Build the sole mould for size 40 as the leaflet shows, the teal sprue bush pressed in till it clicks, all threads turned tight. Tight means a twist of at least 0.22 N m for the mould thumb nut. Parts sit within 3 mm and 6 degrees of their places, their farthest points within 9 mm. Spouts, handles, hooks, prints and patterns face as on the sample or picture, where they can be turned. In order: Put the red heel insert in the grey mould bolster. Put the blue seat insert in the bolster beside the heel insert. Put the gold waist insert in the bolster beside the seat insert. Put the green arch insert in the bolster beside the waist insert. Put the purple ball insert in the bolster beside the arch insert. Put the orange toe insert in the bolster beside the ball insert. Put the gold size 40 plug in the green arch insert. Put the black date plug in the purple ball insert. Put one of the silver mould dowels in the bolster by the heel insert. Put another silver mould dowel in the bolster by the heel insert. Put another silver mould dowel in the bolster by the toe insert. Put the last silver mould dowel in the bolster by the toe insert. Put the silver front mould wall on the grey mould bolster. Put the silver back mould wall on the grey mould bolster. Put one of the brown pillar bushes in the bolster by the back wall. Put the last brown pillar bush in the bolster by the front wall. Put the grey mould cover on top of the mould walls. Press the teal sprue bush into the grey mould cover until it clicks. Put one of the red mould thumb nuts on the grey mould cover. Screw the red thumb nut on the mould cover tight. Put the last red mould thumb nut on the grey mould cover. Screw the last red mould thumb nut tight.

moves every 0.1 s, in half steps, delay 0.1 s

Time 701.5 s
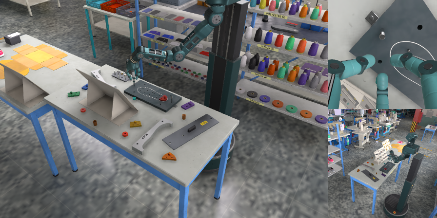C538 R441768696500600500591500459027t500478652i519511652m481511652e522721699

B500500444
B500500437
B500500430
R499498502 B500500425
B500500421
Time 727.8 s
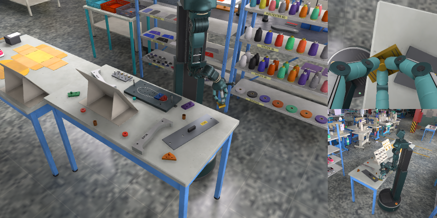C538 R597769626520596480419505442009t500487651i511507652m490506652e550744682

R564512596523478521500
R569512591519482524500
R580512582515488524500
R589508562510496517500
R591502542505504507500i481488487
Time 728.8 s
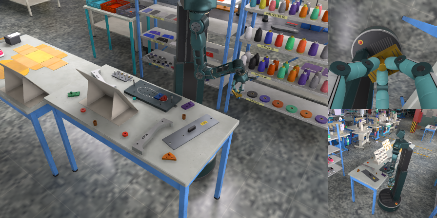C538 R629772656499600500426500433009t500487651i511506652m490506652e563744671

Rt500514492i481488487
R502500500i481488487
Ri482488487 B497500501
Ri481488487 B491500504
Ri481488487 B483500508
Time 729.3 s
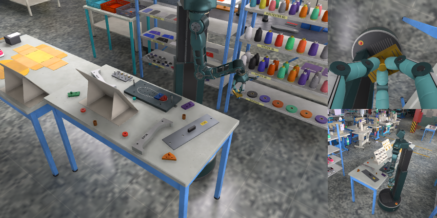C538 R629772657500600500426500433009t500487651i511506652m490506652e563744672

R499498504i482488487 B475500512
Ri482488487 B467500515
Ri482488487 B460499518
Ri482488487 B453499521
Ri482488487 B447499523
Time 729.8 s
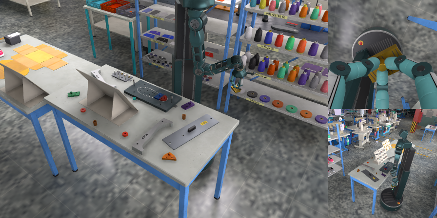C538 R629772677500600500430500429009t500487651i511506652m490506652e562744691

Ri482488488 B442499524
Ri482488488 B438498527
Ri482488488 B433498528
Ri482488487 B431498529
Ri482488487 B428498529
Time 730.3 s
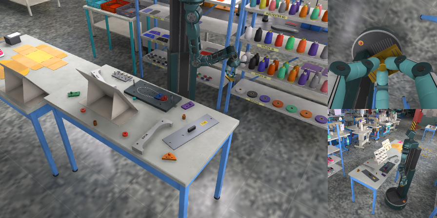C538 R625772716500600500437500423009t500487651i511506652m490506652e556744725

Ri482488488 B427498531
Ri482488488 B426498531
Ri482488488m518489489 B427498531
Ri482488487 B427498530
Ri482488487m518489488 B430498529
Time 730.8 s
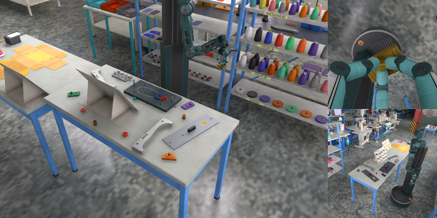C538 R615772763500600500446500416009t500487651i511506652m490506652e546744763

Ri482488487m518489488 B433498528
Ri482488487m518489488 B437498527
R500500498i482488487m518489488 B441498524
Ri482488488m518489488 B447499522
Ri482488488m518489488 B453499519
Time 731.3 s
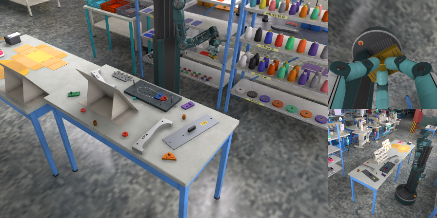C538 R602772802500600500455500411009t500487651i511506652m490506652e534744795

Ri482488488m518489488 B459499517
R501500496i482488488m518489488 B466499514
Ri482488488m518488488 B474499510
Ri482488488m518488488 B481499507
Ri482488488m518488488 B489500504
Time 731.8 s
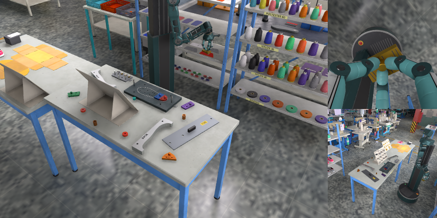C538 R593772824500600500460500409009t500487651i511506652m490506652e527744810

Ri482488488m518488488 B496500499
Ri482488488m518488488 B500500492
Ri482488488m518488488 B501500482
Ri482488488m518488488 B501500471
R498498499i482488488m518488488 B500500460
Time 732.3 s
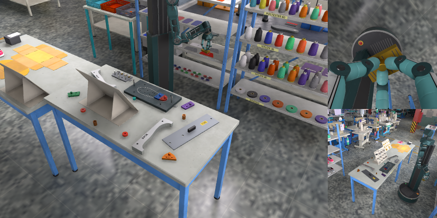C538 R593772822500600500457500410009t500487651i511506652m490506652e525744810

R498498500i482488488m518488488 B499500450
R498498500500502500500i482487488m518488488 B500500440
Ri482487488m518488488 B500500433
R500500498i482487488m518488488 B500500427
Ri482487488m518488488 B500500423
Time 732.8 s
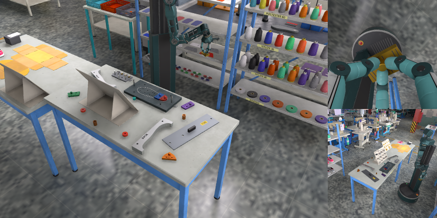C538 R589772804500600500438500421009t500487651i511507652m490506652e521744806

Ri482487488m518488488 B500500420
Ri482487488m518488488 B500500418
Ri482487488m518488488 B500499418
Ri482487488m518488488 B500499421
Ri482487488m518488488 B500499425
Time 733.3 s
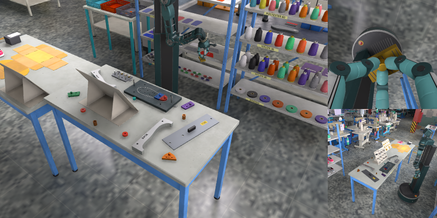C538 R578772780500600500418500443009t500487651i511507652m490506652e513744802

Ri482487488m518488488 B500499430
Ri482487488m518488488 B500499436
Ri482487488m518488488 B499499444
Ri482487488m518488488 B499499454
Ri482487488m518488488 B500499464
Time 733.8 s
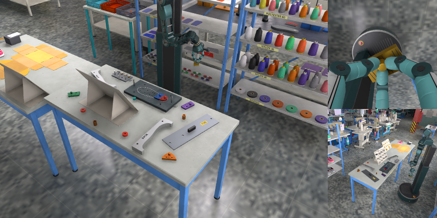C538 R564772764500600500407500463009t500487651i511507652m490506652e507744801

Ri482487488m518488488 B500499474
Ri482487488m518488488 B500499486
Ri482487488m518488488 B502499494
R501500502i482487488m518488488 B509499494
Ri482487488m518488488 B519499487
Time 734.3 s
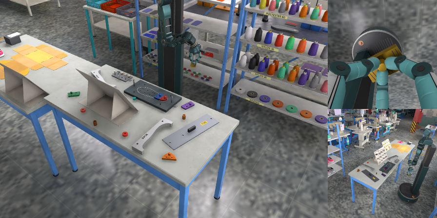C538 R560772760500600500405500470009t500487651i511507652m490506652e505744800

Ri482487488m518488488 B531499480
Ri482487488m518488488 B542499475
R496500491i482487488m518488488 B551498469
Ri482487488m518488488 B558498461
Ri482487488m518488488 B564498457
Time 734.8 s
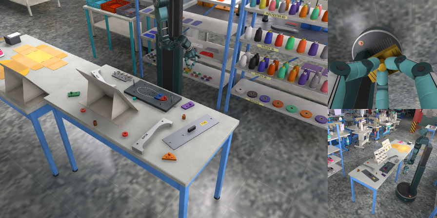C538 R545772735500600500402500481009t500487651i511507652m490506652e494744778

Ri482487488m518488488 B567498455
Ri482487488m518488488 B568497451
Ri482487488m518488488 B568497450
Ri482487488m518488488 B565497453
Ri482487488m518488488 B561498457
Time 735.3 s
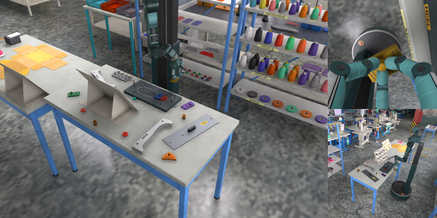C538 R514772696500600500400500499009t500487651i511507652m490506652e471744748

Ri482487488m518488488 B555498461
Ri482487488m518488488 B547499466
Ri482487488m518488488 B538499472
Ri482487487m518488488 B528500480
Ri482487487m518488488 B517500489
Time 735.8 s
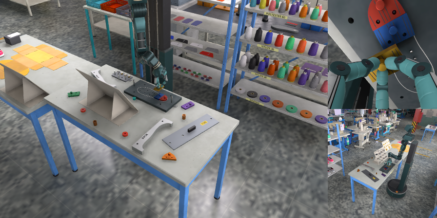C538 R486772672500600501401500512009t500487651i511507652m490506652e453744731

Ri482487488m518488488
Ri482487488m518488488
Ri482487488m518488488
Ri482487488m518488488
R498500499i482487488m518488488
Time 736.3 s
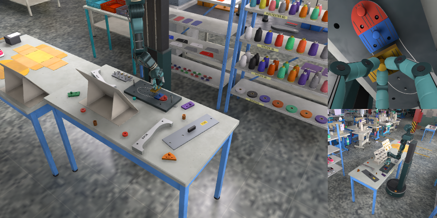C538 R485772671500600500401500513009t500487651i511507652m490506652e452744730

Ri482487488m518488488
Ri482487488m518488488
Ri482487487m518488488
Ri482487487m518488488
Ri482487488m518488488
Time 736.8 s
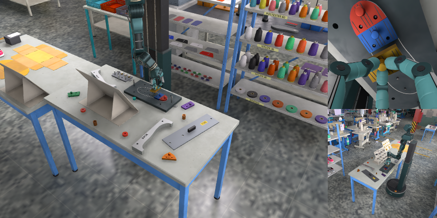C538 R484772670500600500401500513009t500487651i511507652m490506652e452744730

Ri482487488m518488488
R497506498i482487488m518488488
R494516498501500503500i482487488m518488488
R491526499501500506500i482487488m518488488
R489534498501498506500t500514493i482487488m518488488
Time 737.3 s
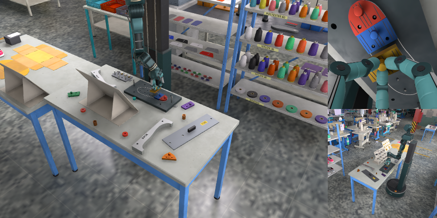C538 R483775670499600501401499513009t500487651i511507652m490506652e452744731

R491530496501500506500i482487487m518488488
R495522497i482487487m518488488
R498516499i482487487m518488487
R500514500i482487487m518488487
R503512499i482487487m518488487
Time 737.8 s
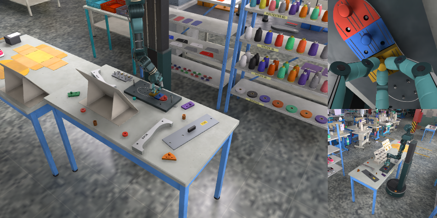C538 R482781670496600501401496513009t500487651i511507652m490506652e452744732

R503510499i482487487m518488488
R500508500i482487487m518488488
Ri482487487m518488488
Ri482487487m518488488
Ri482487487m518488488
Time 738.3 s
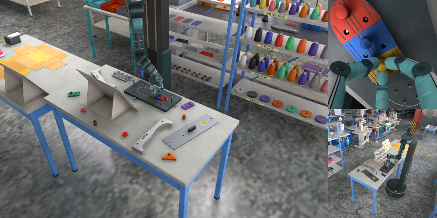C538 R482783669496600501401496513009t500487651i511507652m490506652e452744732

Rt500513493i484488489m516489489
Rt500506497i492494496m508495496
R500498500t500499500i500500501m500500501
Ri501500500m499500500
R500498500t500498500i501501499m499501499
R500498500t500498500i502501499m498501499
R500496500t500496499i503502499m497502499
R500482500t500494500i505503500m493504500
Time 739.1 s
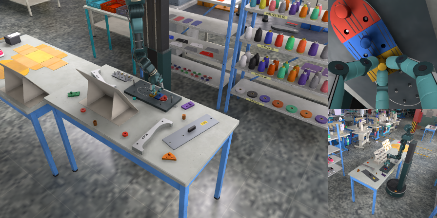C538 R482783669496600501401496513015t500483652i514508652m488507652e452744732

R500466500t500496500
R498444499t500498501
R498426499
R505410492498502496500
R516398482494506491500t500499500
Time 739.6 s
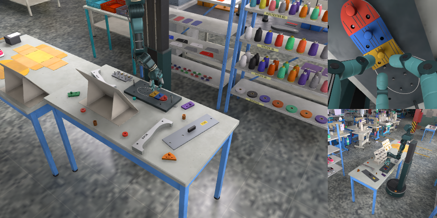C538 R482769669496600501401496513026t500479652i518511652m481511652e453743726

R526392471488510485500
R534392465486510481500
R539394466486510477500
R540394471487508475500
R531390475490510472500
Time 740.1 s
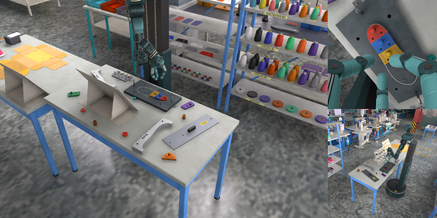C538 R490741661512599489403514521027t500478652i518511652m481511652e457738709

R514388478492512471500
R482396476494518472500
R445412471496524476500
R414438468499532483500
R396460466500536488500
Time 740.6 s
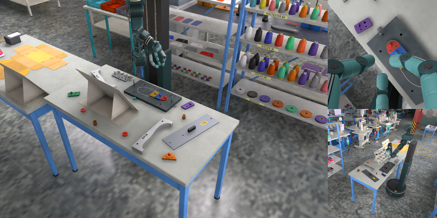C538 R487715654532592479414537534027t500478652i518511652m481511652e450730693

R389476466500536496500
R386484467499536497500
R386486470500536500500
R385488471502536501500
R385490476501536503500
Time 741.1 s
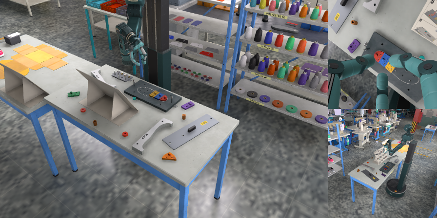C538 R457709645527591469432541560027t500478652i518511652m481511652e433726691

R383492479501534503500
R383494486501532506500
R383496493501532506500
R383500501504532505500
R383502508504532505500
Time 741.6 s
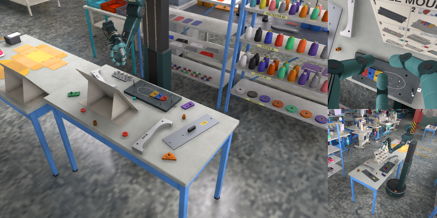C538 R425707641515592464452538579027t500478652i518511652m481511652e418723694

R383504515504532505500
R383508522506532506500
R384508528507530504500
R387510532508528505500
R387512534508526505500
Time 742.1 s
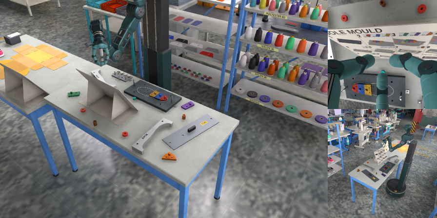C538 R394709647502594467475533591027t500478652i518511652m481511652e406721700

R390514538511526505500
R391514544512526503500
R391514547513524501500
R394516550514522500500
R396516554517520499500
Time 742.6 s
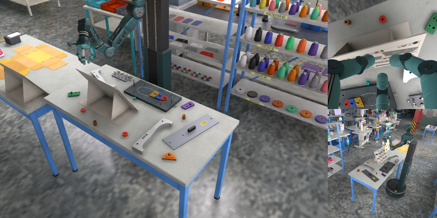C538 R365713658494597478496522598027t500478652i518511652m481511652e395716707

R403528559519518496500
R412542562523514494500
R429564559522510492500
R443582551517508492500
R453598536510506495500
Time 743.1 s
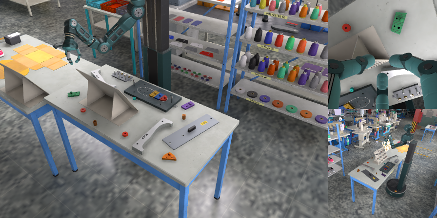C538 R342725674499600497510504599027t500478652i518511652m481511652e389713714

R456606520506506499500
R459612509502506501500
R461612506499506502500
R462608507499506502500
R465598506499506502500
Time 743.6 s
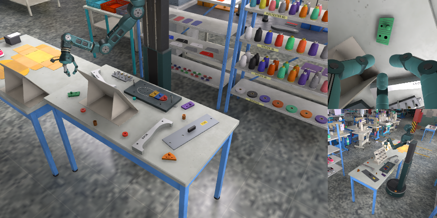C538 R330753679501600501515499599027t500478652i518511652m481511652e391717719

R472578503499504502500
R480554501498504503500
R490528501
hold
hold
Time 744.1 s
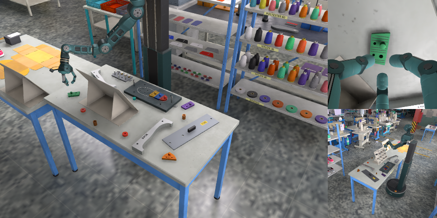C538 R325768680500600500519500598027t500478652i518511652m481511652e390717720

R501498498500500500500
hold
R498504499
R498518499
R498536499
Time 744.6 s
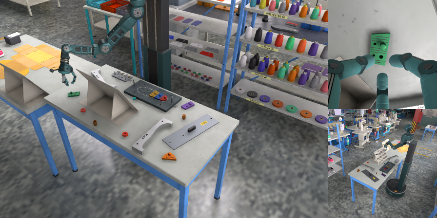C538 R325769680500600500519500598027t500478652i518511652m481511652e390716719

R498556499
R498564499
R500558500
R499546502
R500538500
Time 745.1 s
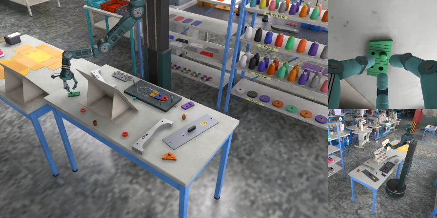C538 R324783680500600500519500598027t500478652i518511652m481511652e389715719

R500530500
R500518500
hold
hold
Rm501500500
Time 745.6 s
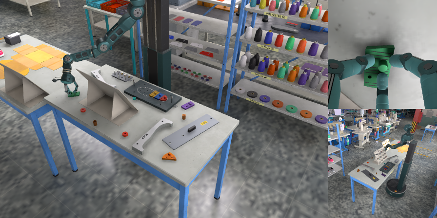C538 R324788680500600500519500598027t500478652i518511652m481511652e388714719

Rt500504500i497498500m504498500
hold
Rt500504500i496498500m504498500
Rt500504500i496498500m504498500
Rt500504500i496498500m504498500
Rt500504500i496498500m504498500
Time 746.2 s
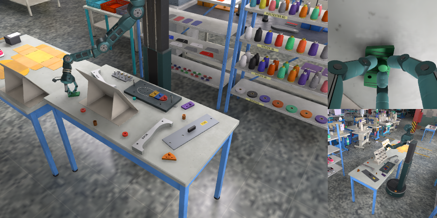C538 R324788680500600500519500598016t500483652i514508652m486508653e388714719

Rt500504500i496498500m504497500
Rt500504500i501500500m501500500
Rt500501499i497498498m503498498
Rt500507496i489494494m511494493
Rt500512493i481489489m519489488
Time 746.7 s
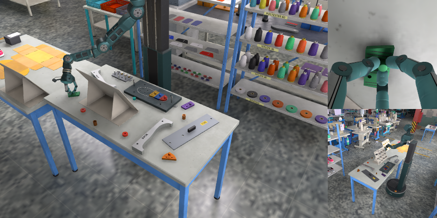C538 R324788680500600500519500598012t500486652i513507652m488507653e388714719

Rt500515492i480488487m521488487
hold
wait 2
R500498500
R500490500
R500478500
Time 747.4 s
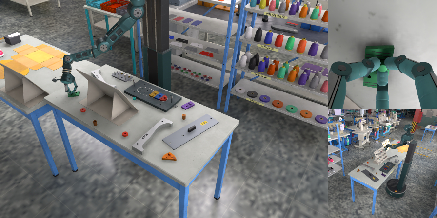C538 R324788680500600500519500598009t500488651i511506652m489506652e388714719

R503462502500498500500
R509452504500494500500
R529444514500486500500
R556440527500480500500
R584446540501474498500
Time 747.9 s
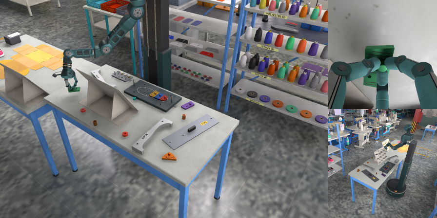C538 R330775683499600500510500600009t500488651i511506652m489506652e395722722

R600458548501468498500
R608470551501464498500
R611474553501464498500
R609466544494470506500
R608454529480480516500
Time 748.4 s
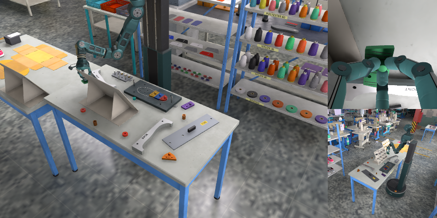C538 R357766695497600498481501598009t500488651i511506652m489506652e414736730

R612454510476486518500
R618466490481486511500
R619484470490482505500
R614502457498478499500
R611518453505474492500
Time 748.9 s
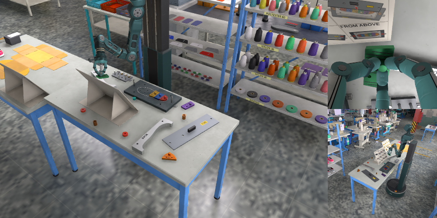C538 R387759692488598484465511593009t500488651i511506652m489506652e437743736

R612528456512472489500
R616532468518474488500
R618532479522478488500
R617530478518488490500
R613528466510498495500
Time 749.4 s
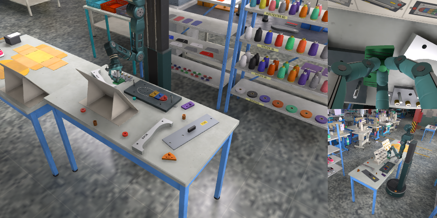C538 R418767684499600498448501586009t500488651i511506652m489506652e448744740

R613524461505504496500
R615522465501508498500
R619522474498508499500
R622520484498506499500
R616520489
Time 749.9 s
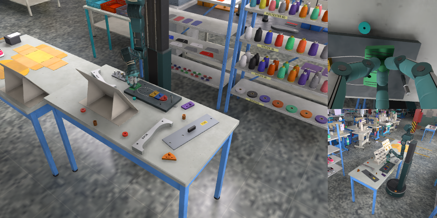C538 R449773676499600501452498588009t500488651i511506652m489506652e451744749

R608518491497498498500
R584518492498494496500
R553518496499494497500
R525514497
R510506499
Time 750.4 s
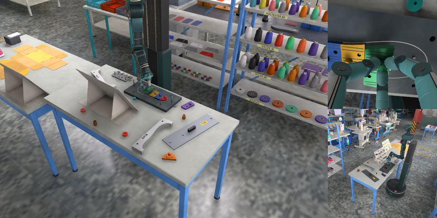C538 R467777675500600501450499586009t500488651i511506652m489506652e448744750

hold
hold
R498500499
R498506499502500497500
R497512501503500495500
R497514501
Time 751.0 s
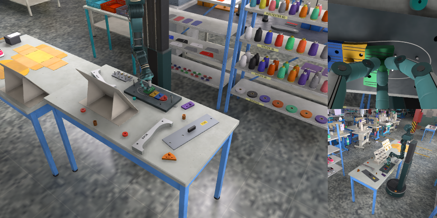C538 R467778675502600501450500586009t500488651i511506652m489506652e448744751

R499514502501498498500
R500514500
R500514500
R500514500
R501512498
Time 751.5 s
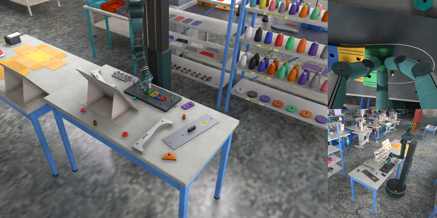C538 R467782675503600502449500586009t500488651i511506652m489506652e448744752

R501506498
hold
hold
Rt500507497i490495495m511494494
R498498499t500499500i499500500m501500500
R498496499i501500500m499500500
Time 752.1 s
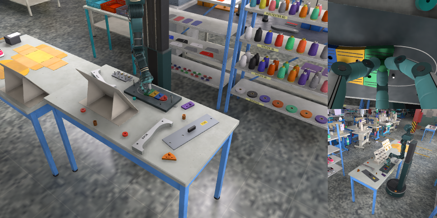C538 R467783675503600502449500586010t500487652i512507652m488507653e448744752

Rt500499500i501501500m499501500
R501496498t500498499i502501499m499501499
R500494500t500497499i502501499m498501499
R500480500t500494500i505503500m494504499
R503466499
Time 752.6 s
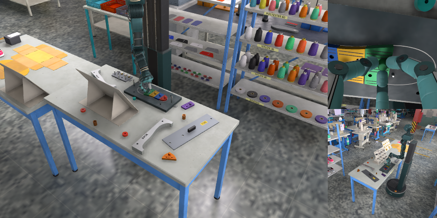C538 R467781675503600502449500586018t500483651i515508652m485509652e448744751

R513450494500494500500t500496501i504502501m496502500
R529442485500486500500
R557448470500476500500
R584464459500468500500
R598482451499464502500
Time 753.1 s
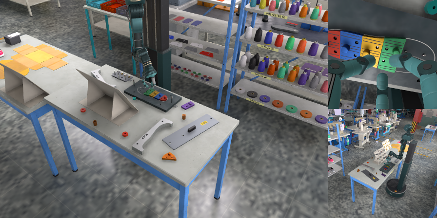C538 R478769669502600502436500577026t500479652i518511652m481511652e451744737

R602494449499464502500t500499500
R604498450500464500500
R604498450498466499500
R602500449498470499500
R602500449498472499500
